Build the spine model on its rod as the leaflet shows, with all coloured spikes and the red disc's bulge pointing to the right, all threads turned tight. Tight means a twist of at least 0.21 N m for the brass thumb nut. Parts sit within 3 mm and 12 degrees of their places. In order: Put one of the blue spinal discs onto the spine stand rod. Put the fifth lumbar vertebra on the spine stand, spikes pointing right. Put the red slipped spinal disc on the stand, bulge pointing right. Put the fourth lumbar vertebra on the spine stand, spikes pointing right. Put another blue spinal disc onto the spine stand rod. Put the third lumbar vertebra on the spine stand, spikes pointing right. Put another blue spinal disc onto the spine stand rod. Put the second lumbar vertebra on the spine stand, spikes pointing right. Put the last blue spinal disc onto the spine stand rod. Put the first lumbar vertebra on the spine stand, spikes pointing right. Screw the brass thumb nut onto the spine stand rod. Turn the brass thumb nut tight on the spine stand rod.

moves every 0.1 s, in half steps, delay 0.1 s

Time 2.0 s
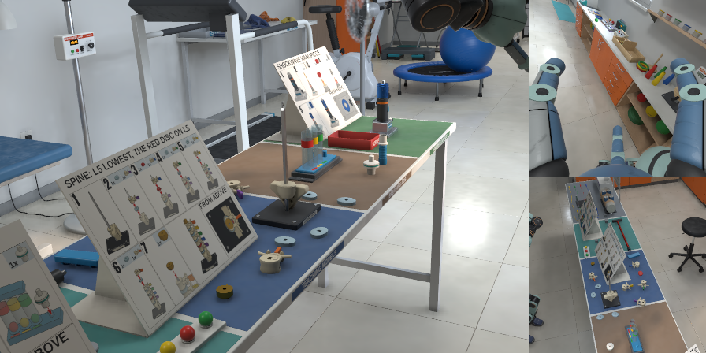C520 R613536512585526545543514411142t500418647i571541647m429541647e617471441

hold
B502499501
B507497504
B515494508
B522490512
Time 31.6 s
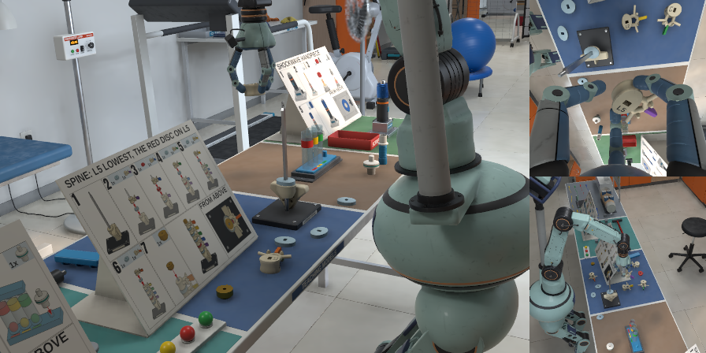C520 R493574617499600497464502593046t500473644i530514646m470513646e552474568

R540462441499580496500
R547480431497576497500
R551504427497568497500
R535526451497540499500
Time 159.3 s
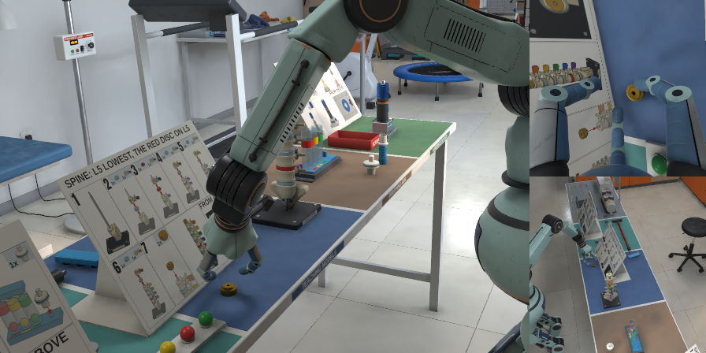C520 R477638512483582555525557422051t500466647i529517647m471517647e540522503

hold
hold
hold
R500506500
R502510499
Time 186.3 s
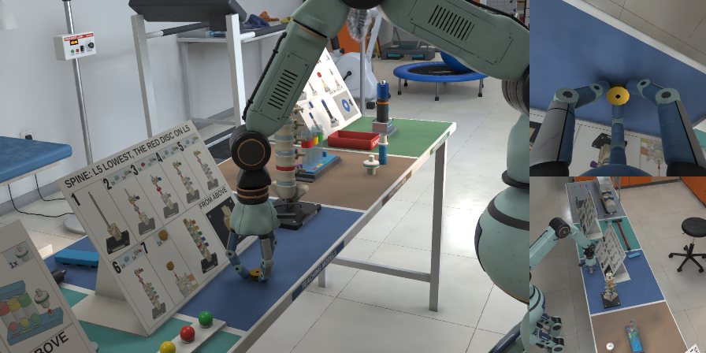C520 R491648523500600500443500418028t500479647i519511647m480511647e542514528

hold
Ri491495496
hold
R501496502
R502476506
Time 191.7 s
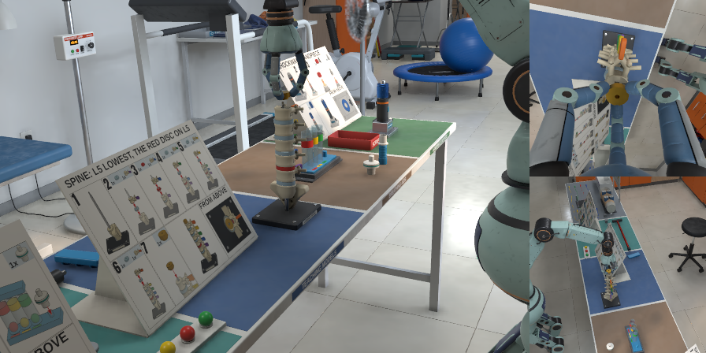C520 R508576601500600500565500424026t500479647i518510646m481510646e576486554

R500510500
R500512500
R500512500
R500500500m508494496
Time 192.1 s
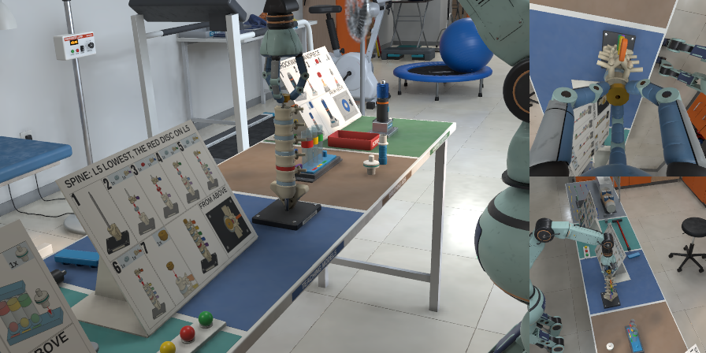C520 R508578601500600501565500424026t500479646i519510646m482511645e576487555

hold
hold
hold
hold
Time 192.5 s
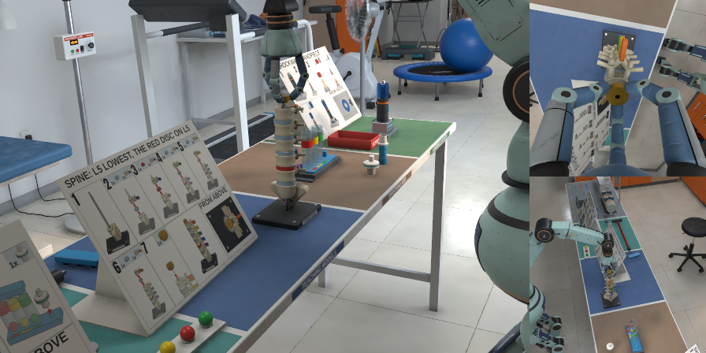C520 R508578601500600500565500424026t500479646i519510646m481510645e576487555

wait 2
R502500499
R502502499
hold
R502504499
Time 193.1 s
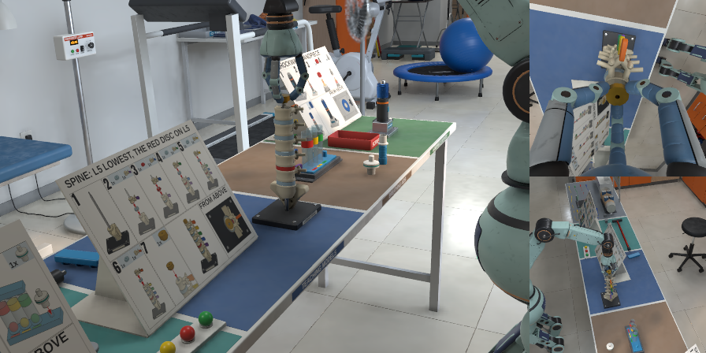C520 R508578601500600500565500424026t500479646i518510646m481510645e576487555

hold
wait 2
R502502499
hold
hold
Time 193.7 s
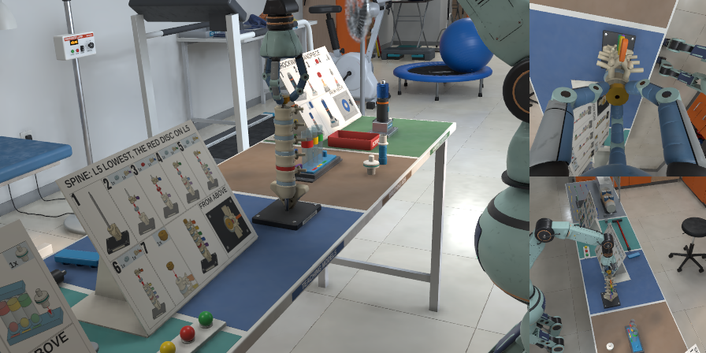C520 R508578601500600500565500424026t500479646i518510646m481510645e576487555

R502502499
hold
hold
R502502499
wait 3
R500504500
hold
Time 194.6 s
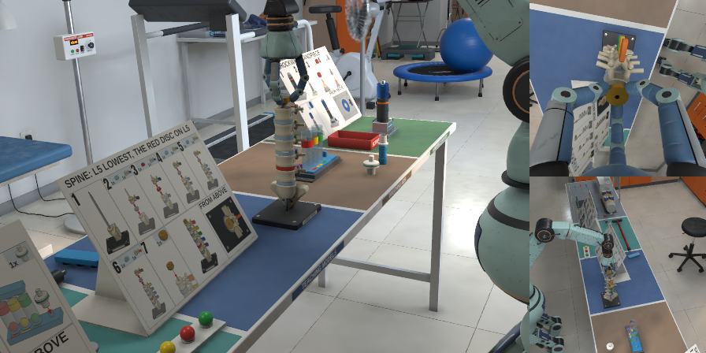C520 R508579601500600500565500424026t500479646i518509645m481510645e576487555

R500504500
R502502499
R502502499
R500502500
R500504500
hold
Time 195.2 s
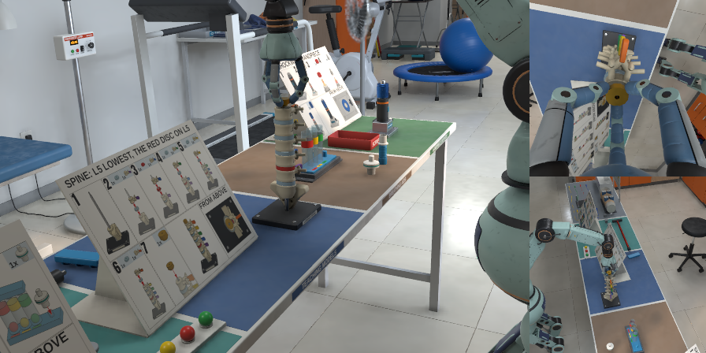C520 R507580601500600500565500424026t500479646i518509645m481510645e575487555

R500504500
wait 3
R500502500
R500498500
R498500501
R498498501
R503496501
R503500501
R501502502
R500502500
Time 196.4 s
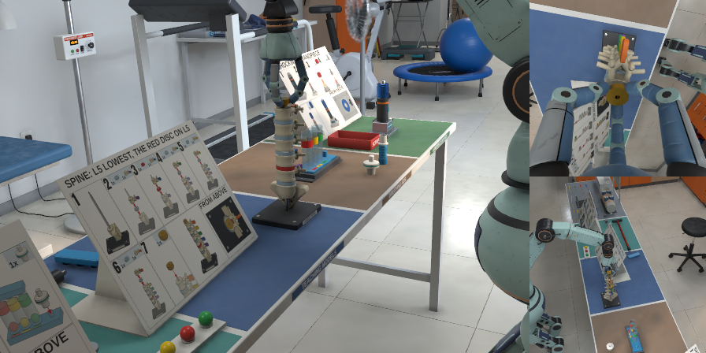C520 R507579601500600500565500424026t500479646i518510645m481510646e575487555

R502504499
hold
R500506500
hold
R500502500
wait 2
R504500501
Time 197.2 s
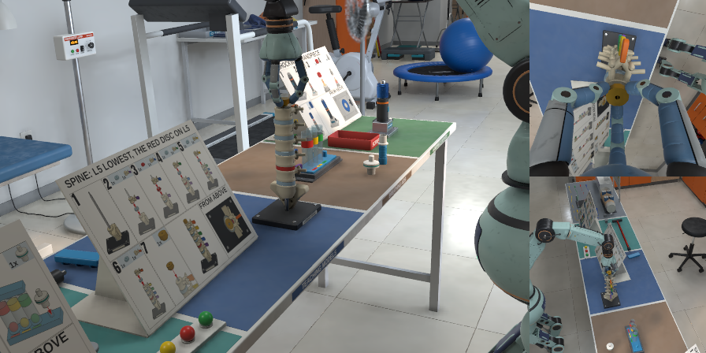C520 R507580601500600500565500424026t500479646i518510645m481510645e575487555

R504500499
hold
R501498497
hold
R502500499
R500502500
hold
R500504500
R501504497
hold
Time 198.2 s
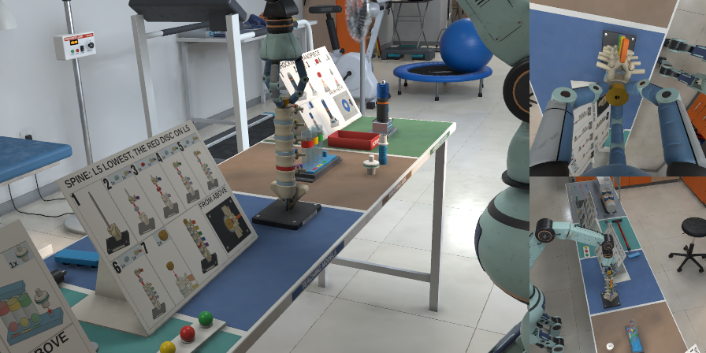C520 R507580601500600501565500424026t500478646i518509645m481510645e575487555

R499500498
R499498496
R499500498
R499502498
R499504498
R500504500
hold
R497502499
R496500499
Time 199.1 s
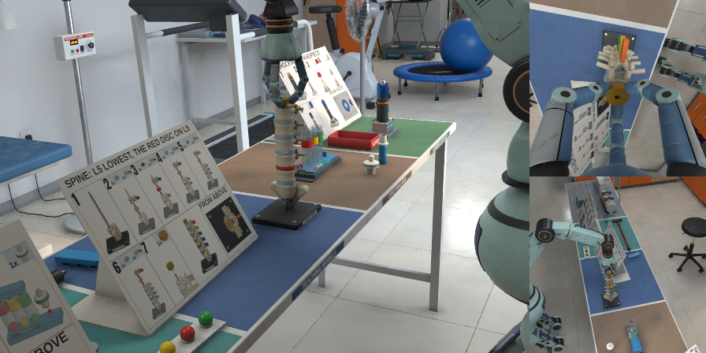C520 R507580601500600501565500424026t500478646i518509645m481510645e575487555

hold
R496498501
R498498501
R500500500
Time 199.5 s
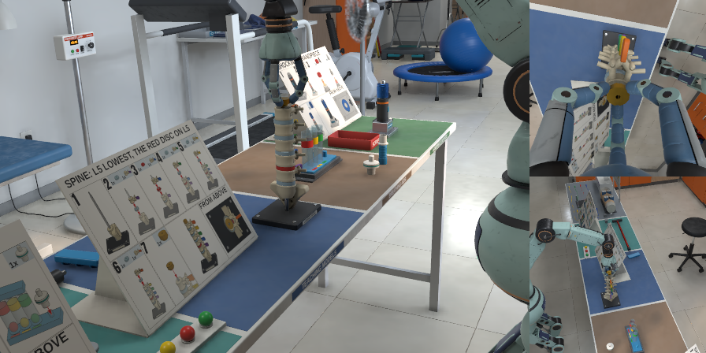C520 R507579601500600500565500424026t500479646i519510646m481511645e575488555

hold
R500502500
R500504500
hold
R498504501
R499502503
R501500504
R501500502
R498502501
hold
R498504501
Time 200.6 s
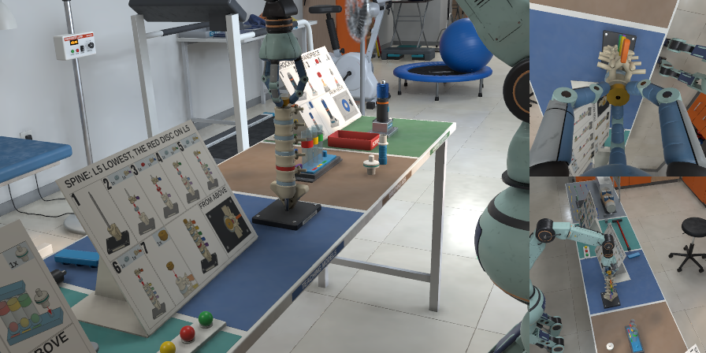C520 R507580601500600500565500424026t500480645i518511646m481511646e575488555

R500504500
R500504500
R501502502
R503502503
R505500503
R504498501
R503498501
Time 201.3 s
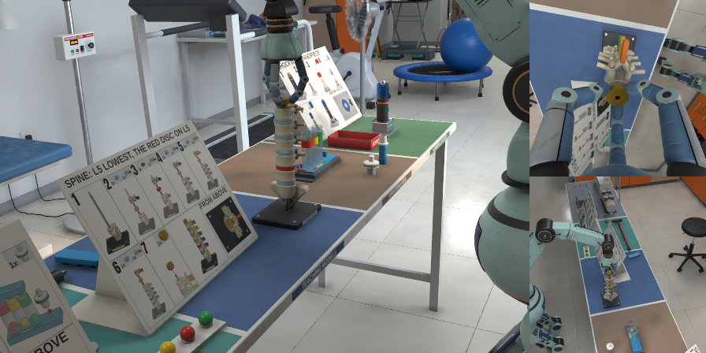C520 R507579601500600500565500424026t500479646i518510645m480510646e575487555

R501500502
R501502502
R501504502
hold
R503504501
R504502501
R506500498
R502500499i494495497
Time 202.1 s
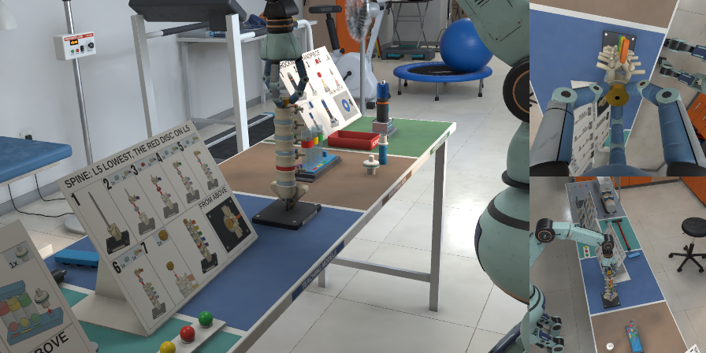C520 R507580601500600500565500424026t500479646i517510645m480510646e575487555

R500502500
R500504500
hold
hold
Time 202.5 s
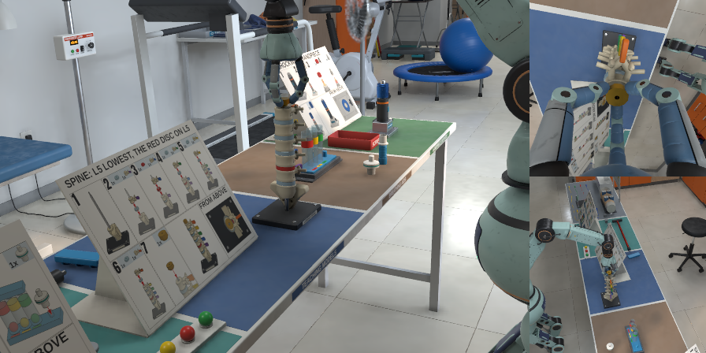C520 R507580601500600500565500424026t500479646i518509645m481510645e575487555

R504502499
R503500497
R501502497
R500502500
R500504500
hold
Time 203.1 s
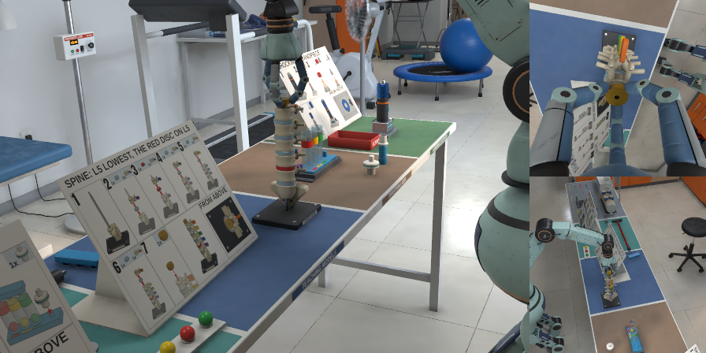C520 R507580601500600501565500424026t500478646i518509645m481510645e575487555

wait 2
R501502496
R501500496
R501500496
R500498494
R499498496
R497500499t499510496i493497497m508497497
R497502499
